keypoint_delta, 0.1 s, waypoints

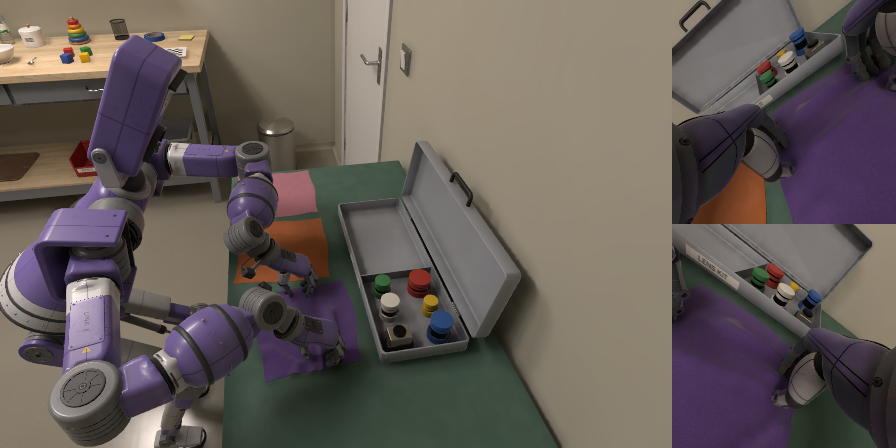R -35 798 517, -1 100 0, 99 1 17, 27, tips 14 23 125, 21 64 125, 4 65 125, -13 62 121. L -96 798 690, 1 100 0, -98 1 -18, 22, tips 15 -30 124, 21 -69 126, 4 -65 125, -12 -62 121. Base. Camera 1613, 0 64 77, 100 0 0

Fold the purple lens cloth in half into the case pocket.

R500502500524501502479500495t502518497i500493498m500496499r500497500 L500504500515499502479500496t501489497i499511498m500505499r500503500 B500500500
